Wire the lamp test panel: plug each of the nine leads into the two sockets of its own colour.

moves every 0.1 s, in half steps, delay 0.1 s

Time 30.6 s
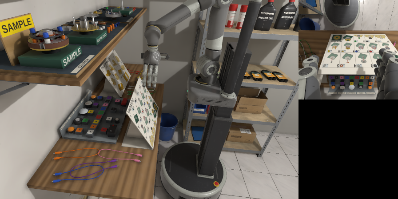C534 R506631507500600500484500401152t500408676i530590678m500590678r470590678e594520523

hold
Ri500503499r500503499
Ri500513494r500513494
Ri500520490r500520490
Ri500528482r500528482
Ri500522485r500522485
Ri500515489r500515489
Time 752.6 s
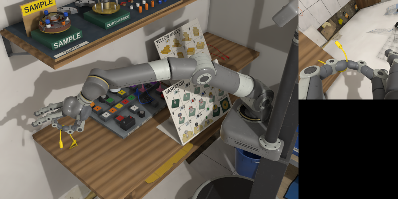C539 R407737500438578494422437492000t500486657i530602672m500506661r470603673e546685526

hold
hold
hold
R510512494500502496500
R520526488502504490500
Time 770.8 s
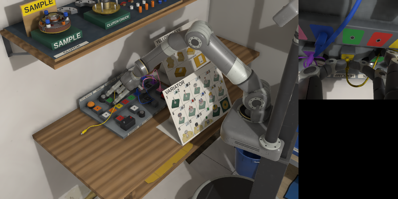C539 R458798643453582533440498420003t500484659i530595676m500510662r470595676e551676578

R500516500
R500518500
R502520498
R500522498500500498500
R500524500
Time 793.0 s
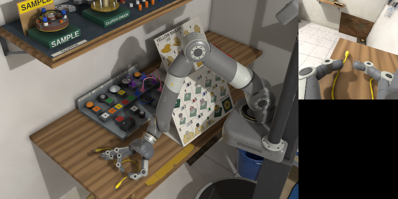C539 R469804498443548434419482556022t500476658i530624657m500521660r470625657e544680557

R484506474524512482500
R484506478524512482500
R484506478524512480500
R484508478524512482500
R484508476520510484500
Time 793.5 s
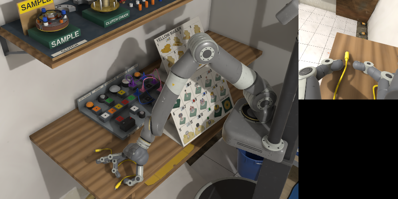C539 R464807492448572454423483561022t500476658i530624657m500521660r470625657e549674544

R484508478516508488500
R486506488
R492504490
R496502494
hold
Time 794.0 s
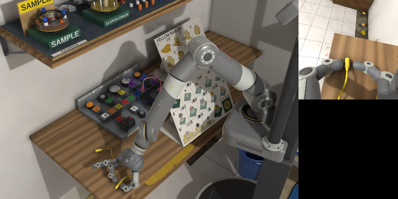C539 R461809488451578461424483563022t500476658i530624657m500521660r470625657e548676542

R500500500
hold
Rt500504500m500496500
Rt500505500
Rm500496500
Rt500504500m500495500
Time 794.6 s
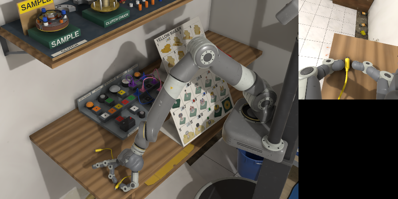C539 R461809488450578461424483563016t500479658i530624657m500518660r470624657e548676542

Rt500503500
Rt500503500m500495500
Rt500504500m500495500
Rt500504500m500495500
Rt500504500m500495500
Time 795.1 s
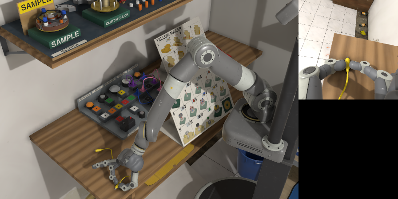C539 R461809488450578461424483563005t500484658i530624657m500512660r470624657e548676542

Rt500500499m500499499
Rt500505496i500497503m500491494r500498502
Rt500510493i500495505m500483489r500495505
Rt500514491i500493506m500478485r500491508
R500494500i500492506r500491507
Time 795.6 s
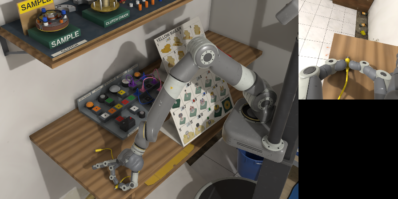C539 R461809488450578461424483563004t500484658i530622659m500511660r470621660e548676542

R500488500t500515490i500492506m500477485r500492506
R500482500i500492506r500492506
R500480500t500516490i500492505r500492505
R500474500i500492505r500492505
R500472500i500492505r500495503
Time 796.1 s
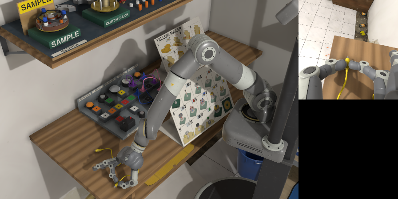C539 R461804487450578461424483563004t500484659i530608669m500511660r470607670e550674545

R500482502i500492505r500494503
Ri500492505r500494503
hold
Ri500496502r500495502
R500496502t500518488m500474482r500495502
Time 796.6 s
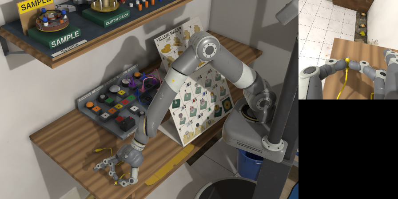C539 R461802488450578461424483563004t500484659i530599675m500511660r470600674e550673548

R490480510t500519486m500472479r500495502
R478464522498500504500t500520486i500498500m500470478
R462450550492502510500
R452442572488502514500i500498501
R446436586484500516500
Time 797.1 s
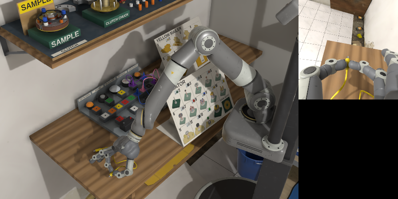C539 R454793495446574459426481564004t500484659i530595676m500511660r470595676e551672557

R446434592480500518500e514506600
R450436594478500518500e518508588
R458442590478500516500e518512586
R462454592482502510500e514512566
R468466588486502504500e512504536
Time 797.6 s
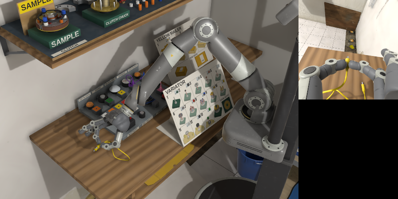C539 R439774523436556447429483569004t500484659i530595677m500511661r470595676e556674585

R476474584496502496500
R484478586506502488500
R498486586516504482500
R508494584524506478500
R518498578530506472500
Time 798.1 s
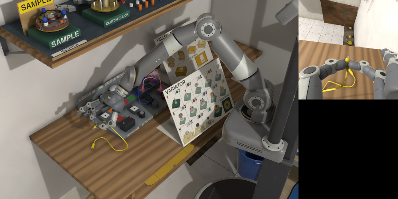C539 R436770544440565452429486569003t500484659i530595677m500511661r470595676e558670581

R526502570534506470500
R528506564536506468500
R528510562538508466500
R526514560540508466500
R526516556540508466500
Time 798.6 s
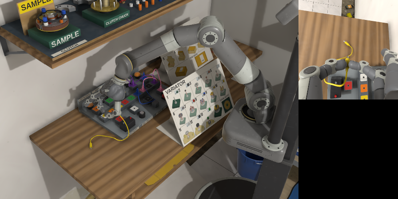C539 R444772565461590481430485569003t500484659i530595677m500511661r470595676e558666563

R524518556538508464500
R522520558536506462500
R518522560536506462500
R518522562536506462500
R516522564536502462500
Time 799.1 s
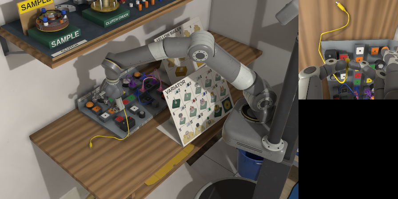C539 R451777584497598519430485569003t500484659i530595677m500511661r470595676e545679549

R510524570534496462500
R498522572530490462500
R490522572524484464500
R496530574522480464500
R508542570520480466500
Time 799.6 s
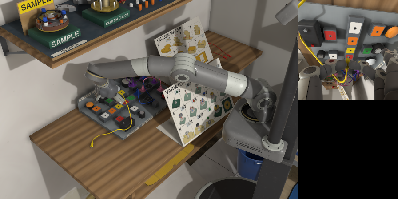C539 R452783605525586545419493558003t500484659i530595677m500511661r470595676e529705551

R512556546512486480500
R510562520
R508540504
R502514500
R500500500500500500500
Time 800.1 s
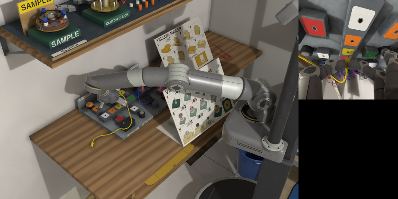C539 R454794612529581552415497553003t500484659i530595677m500511661r470595676e527713552

hold
hold
R498502500496498500500
R498504500492496500500
R500510500
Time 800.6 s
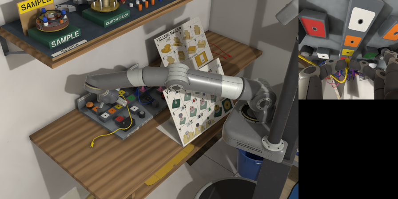C539 R454794612529581550415498552003t500484659i530595677m500511661r470595676e526713553

R500514500
R500510498
hold
hold
R500500500
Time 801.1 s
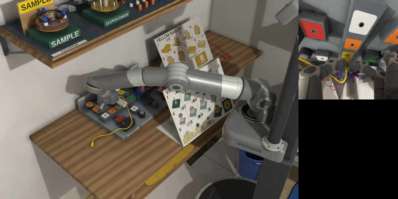C539 R454796612529582549415499552003t500484659i530595677m500511661r470595676e526713554

hold
hold
R500502500
R500504498
R500506500
R500506500
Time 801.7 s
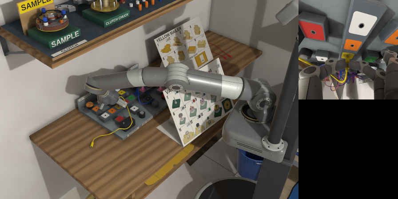C539 R454797612529582549415499552003t500484659i530595677m500511661r470595676e526714554

hold
Rt500521485m500471479
hold
hold
R500506500t500525481m500465473
R500508500t500526480m500464471
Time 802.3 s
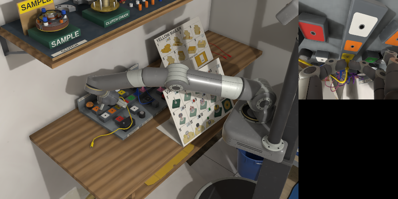C539 R454797612529582549415499552003t500484659i530595677m500511660r470595676e526714554

R500510500t500527479m500463470
R500512500
R500514500
R500516502
R500518502
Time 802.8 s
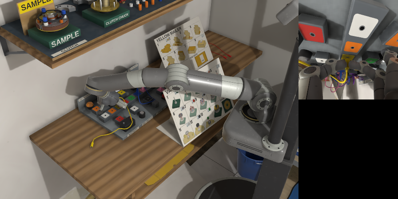C539 R454798612529582549415499552003t500484659i530595677m500511661r470595676e526715554

R500520500
R500522500
R500524502
hold
hold
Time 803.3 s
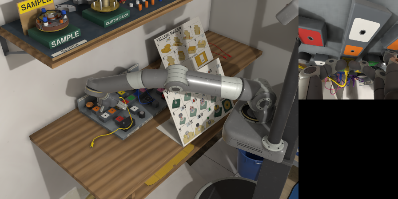C539 R454800612529582549415499552003t500484660i530595677m500511661r470595676e526716554

hold
R502508504t500515490m500479487
Rt500500499m500499500
R502504504t500498500m500501500
R504500504t500497500m500503500
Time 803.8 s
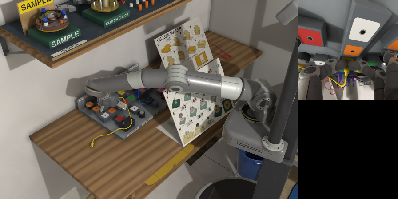C539 R454800612529582549414499552003t500484659i530595677m500510661r470595676e526716554

R502488504t500496500m500505500
R502476502t500495500i500506497m500507500r500508496
R506476508t500497499i500517490r500517491
R510480514t500499499i500521487r500517491
R506488512t500501499i500519487r500516490
